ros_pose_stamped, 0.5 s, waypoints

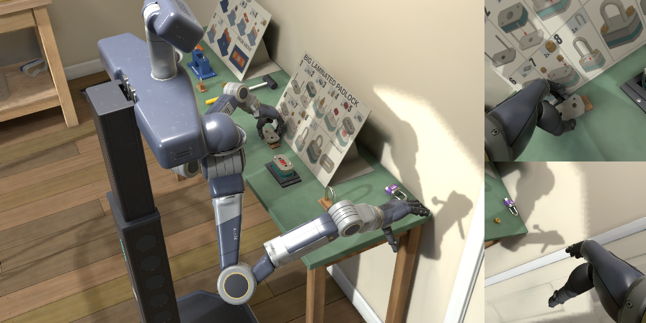R 496 -433 183, 50 -29 -82, 84 39 37, 96, tips 15 -12 123, 21 106 124, 4 106 125, -13 107 122, -28 104 102. L 459 286 31, 0 0 -100, -100 0 0, 43, tips 15 -18 124, 24 -75 125, 6 -76 125, -10 -40 59, -21 -40 53. Base. Camera -299 -1254 1346, 30 71 -64, 90 -42 -5
right_pose: {position: {x: 0.4964, y: -0.4331, z: 0.1834}, orientation: {x: 0.550, y: 0.779, z: 0.027, w: 0.299}}
right_gripper: {position: 0.0960}
right_thumb: {thumb_x: 0.0150, thumb_y: -0.0121, thumb_z: 0.1231}
right_index: {index_x: 0.0211, index_y: 0.1057, index_z: 0.1242}
right_middle: {middle_x: 0.0039, middle_y: 0.1063, middle_z: 0.1253}
right_ring: {ring_x: -0.0125, ring_y: 0.1067, ring_z: 0.1216}
right_little: {little_x: -0.0282, little_y: 0.1044, little_z: 0.1022}
left_pose: {position: {x: 0.4593, y: 0.2860, z: 0.0307}, orientation: {x: 0.708, y: -0.706, z: -0.001, w: 0.001}}
left_gripper: {position: 0.0427}
left_thumb: {thumb_x: 0.0152, thumb_y: -0.0178, thumb_z: 0.1245}
left_index: {index_x: 0.0237, index_y: -0.0754, index_z: 0.1252}
left_middle: {middle_x: 0.0064, middle_y: -0.0757, middle_z: 0.1250}
left_ring: {ring_x: -0.0095, ring_y: -0.0402, ring_z: 0.0588}
left_little: {little_x: -0.0212, little_y: -0.0401, little_z: 0.0533}
base: {forward: 0.0000, left: 0.0000, turn_left: 0.000}

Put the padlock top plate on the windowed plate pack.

right_pose: {position: {x: 0.4964, y: -0.4335, z: 0.1832}, orientation: {x: 0.550, y: 0.779, z: 0.027, w: 0.299}}
right_thumb: {thumb_x: 0.0149, thumb_y: -0.0120, thumb_z: 0.1231}
right_ring: {ring_x: -0.0126, ring_y: 0.1067, ring_z: 0.1216}
left_pose: {position: {x: 0.4411, y: 0.2129, z: 0.0798}, orientation: {x: 0.708, y: -0.706, z: -0.001, w: 0.001}}
left_gripper: {position: 0.0281}
left_thumb: {thumb_x: 0.0170, thumb_y: -0.0388, thumb_z: 0.1204}
left_index: {index_x: 0.0226, index_y: -0.0641, index_z: 0.1234}
left_middle: {middle_x: 0.0061, middle_y: -0.0654, middle_z: 0.1221}
left_ring: {ring_x: -0.0101, ring_y: -0.0416, ring_z: 0.0565}
left_little: {little_x: -0.0211, little_y: -0.0409, little_z: 0.0521}
base: {forward: -0.0001, left: 0.0002, turn_left: 0.000}
